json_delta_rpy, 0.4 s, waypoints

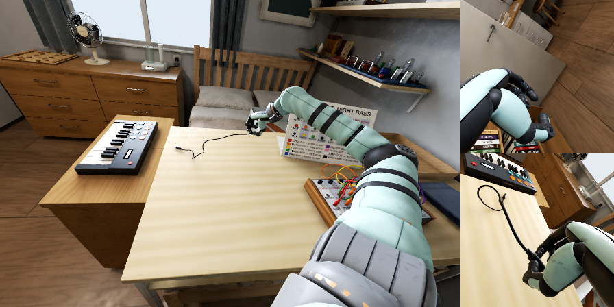R 458 -559 984, 1 6 -100, 100 -2 1, 0, tips 16 29 89, 15 47 91, 6 37 53. L 455 531 1008, -12 12 -98, -71 -70 0, 12, tips 14 -22 91, 14 -57 91, 5 -37 62. Base. Head -45 32. Camera 149 -64 1333, 49 -61 -62, -70 -70 13

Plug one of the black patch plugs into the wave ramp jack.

{"right": {"position": {"x": -99.1, "y": -56.6, "z": 18.4}, "rotation": {"roll": 15.6, "pitch": 0.1, "yaw": -21.9}, "thumb": {"thumb_x": 2.4, "thumb_y": 17.4, "thumb_z": -10.3}, "index": {"index_x": 4.1, "index_y": -16.8, "index_z": -11.7}, "middle": {"middle_x": 0.0, "middle_y": -0.5, "middle_z": 0.2}}, "left": {"position": {"x": -0.4, "y": -0.6, "z": 0.8}, "thumb": {"thumb_x": -0.4, "thumb_y": 0.1, "thumb_z": 0.4}, "index": {"index_x": -0.1, "index_y": 0.2, "index_z": 0.0}, "middle": {"middle_x": 0.2, "middle_y": 0.0, "middle_z": 0.8}}, "base": {"forward": 0.1, "left": 0.1, "turn_left": 0.0}, "head": {"pan": 0.1, "tilt": 0.0}}
